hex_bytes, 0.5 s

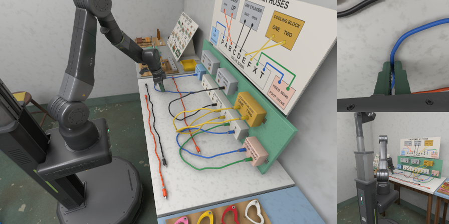R -36 618 877, 25 97 0, 2 0 100, 5. Base. Camera 1439, 0 68 74, 100 0 0

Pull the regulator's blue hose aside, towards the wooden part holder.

8037FD8007FD8017E3C65800800800
